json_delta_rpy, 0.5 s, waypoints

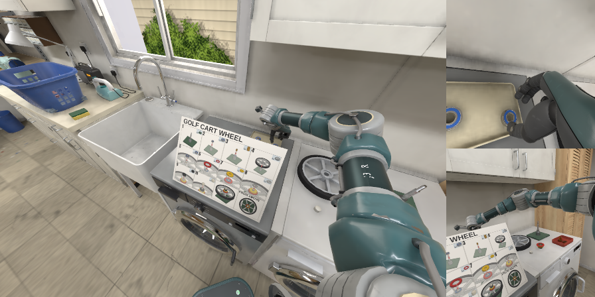R 646 -473 908, 1 -3 -100, 21 -98 3, 41, tips 15 19 125, 24 74 126, 6 75 125, -10 40 66, -22 39 60. Base. Camera 133 -27 1452, 68 -19 -71, -27 -96 0

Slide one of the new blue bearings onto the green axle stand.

{"arm": {"position": {"x": -1.0, "y": 2.1, "z": -42.1}, "rotation": {"roll": 0.1, "pitch": -0.1, "yaw": 4.0}, "thumb": {"thumb_x": -0.1, "thumb_y": 0.2, "thumb_z": 0.0}, "index": {"index_x": -0.1, "index_y": -0.7, "index_z": 0.0}, "ring": {"ring_x": -0.1, "ring_y": 0.2, "ring_z": -0.5}, "little": {"little_x": 0.0, "little_y": 0.0, "little_z": 0.1}}, "base": {"forward": -0.1, "left": -0.1, "turn_left": 0.0}}
